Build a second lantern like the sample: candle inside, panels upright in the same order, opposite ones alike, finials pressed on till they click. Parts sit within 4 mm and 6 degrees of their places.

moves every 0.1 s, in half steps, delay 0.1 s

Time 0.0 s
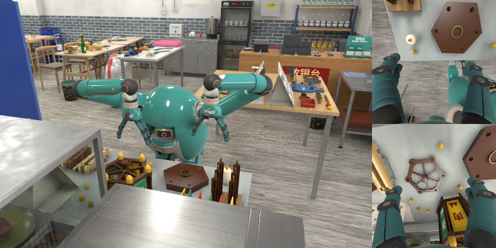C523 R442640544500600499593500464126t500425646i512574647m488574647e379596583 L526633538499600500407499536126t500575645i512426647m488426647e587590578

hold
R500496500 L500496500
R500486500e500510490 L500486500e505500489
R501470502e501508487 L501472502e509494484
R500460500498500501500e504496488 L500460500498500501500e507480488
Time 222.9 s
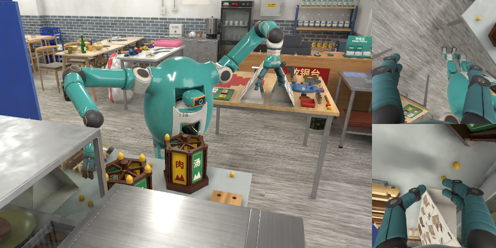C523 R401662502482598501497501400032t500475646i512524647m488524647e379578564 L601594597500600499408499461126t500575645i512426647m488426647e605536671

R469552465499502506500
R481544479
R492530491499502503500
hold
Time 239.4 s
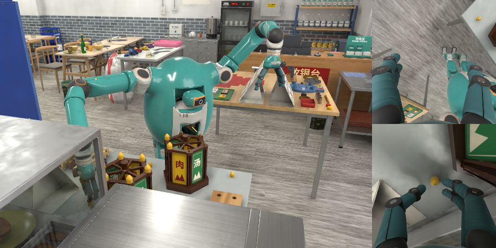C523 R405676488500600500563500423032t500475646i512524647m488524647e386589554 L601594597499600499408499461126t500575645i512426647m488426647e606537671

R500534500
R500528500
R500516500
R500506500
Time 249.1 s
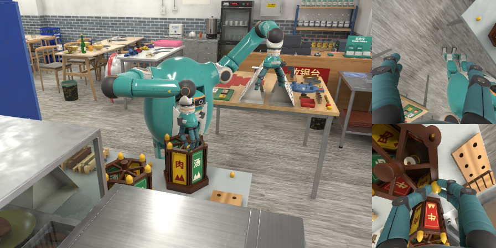C523 R502634512504600495563493423009t500488644i512513646m488515646e427579534 L601594597500600499408499461126t500575645i512426647m488426647e606537671

R500506500
R500506500
hold
hold
R500500500
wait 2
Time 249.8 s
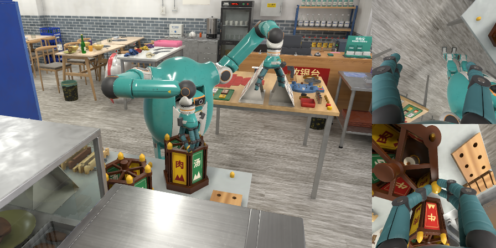C523 R502634512504600495563493423009t500488644i512513646m488515646e427579533 L601594597500600499408499461126t500575645i512426647m488426647e606537671

hold
Rt500519490i500483493m500484493
Rt500503499i500497499m500497499
Rt500499500i500501500m500501500
Rt500498500i500502500m500502500
Rt500497500i500503500m500503500
Rt500493500i500506500m500506500
Rt500489500i500509499m500509500
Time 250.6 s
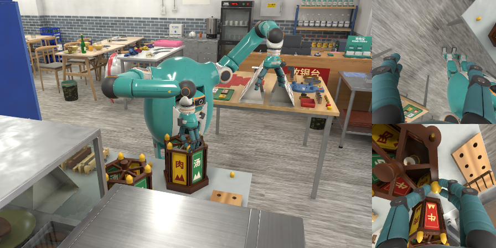C523 R502634512504600495563494423018t500484645i512518647m488519646e427579533 L601594597499600499408499461126t500575645i512426647m488426647e606537671

Rt500492500m500507500
Ri500504500m500502500
hold
R500496500
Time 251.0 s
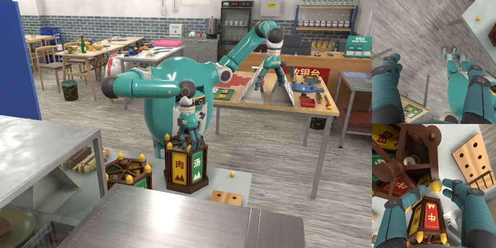C523 R502634513504600495563494423032t500476645i512525647m488525647e427579533 L601594597500600499408499461126t500575645i512426647m488426647e606537671

R500488500t500499501
R500476500
R500468500
R500460500
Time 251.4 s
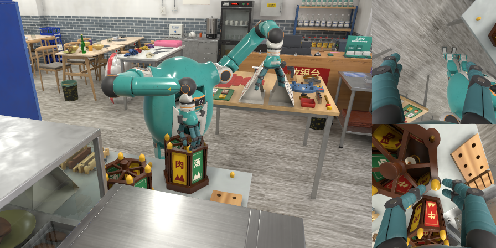C523 R502630513504600495563494423032t500475646i512524647m488524646e427577534 L601594597500600499408499461126t500575645i512426647m488426647e606537671

R499452498
R499450498
R500460500
R501474502
